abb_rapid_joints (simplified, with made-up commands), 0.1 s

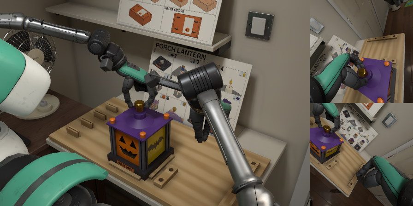R joints 99 83 -62 131 -92 83 -142, 412 -251 1116, 0 1 -100, 98 20 0, 0, tips 15 40 123, 23 48 125, 6 49 124, -10 42 61, -21 40 54. L joints 140 32 -123 104 114 -41 16, 503 9 1068, -1 1 -100, -69 73 1, 35, tips 15 -22 124, 24 -71 126, 6 -72 125, -9 -40 65, -22 -39 59. Torso joints 242. Base. Camera -119 -508 1556, 69 51 -52, 59 -81 0
T_ROB_R: MoveAbsJ [99.4,83.0,-61.7,130.9,-91.9,83.0,-142.1], v10, fine, tool0;
T_ROB_R: g_MoveTo 0.0;
T_ROB_R: Set_thumb [14.6,39.5,123.2];
T_ROB_R: Set_index [23.2,47.7,124.8];
T_ROB_R: Set_middle [6.4,48.7,124.3];
T_ROB_R: Set_ring [-9.9,41.6,60.6];
T_ROB_R: Set_little [-21.3,40.5,54.4];
T_ROB_L: MoveAbsJ [140.0,31.6,-122.8,103.9,113.8,-40.9,16.4], v10, fine, tool0;
T_ROB_L: g_MoveTo 34.8;
T_ROB_L: Set_thumb [15.1,-21.8,124.3];
T_ROB_L: Set_index [23.5,-71.4,125.5];
T_ROB_L: Set_middle [6.5,-71.7,125.2];
T_ROB_L: Set_ring [-9.5,-40.1,65.2];
T_ROB_L: Set_little [-21.7,-39.4,59.4];
Set_torso [241.8];
Set_base [0.0,0.0,0.0];

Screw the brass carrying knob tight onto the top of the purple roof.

T_ROB_R: MoveAbsJ [99.5,83.0,-61.6,130.8,-91.8,83.1,-142.1], v10, fine, tool0;
T_ROB_R: Set_thumb [14.6,41.9,122.3];
T_ROB_R: Set_index [24.3,50.1,124.9];
T_ROB_R: Set_middle [6.1,48.5,124.7];
T_ROB_R: Set_ring [-9.9,41.9,59.9];
T_ROB_R: Set_little [-21.0,40.4,53.9];
T_ROB_L: MoveAbsJ [152.1,21.7,-132.9,108.3,104.8,-38.9,53.4], v500, fine, tool0;
T_ROB_L: g_MoveTo 35.3;
T_ROB_L: Set_thumb [15.2,-21.8,124.3];
T_ROB_L: Set_index [23.6,-71.3,125.6];
T_ROB_L: Set_ring [-9.5,-40.2,64.9];
T_ROB_L: Set_little [-21.5,-39.3,59.5];
Set_base [0.0,0.1,0.0];
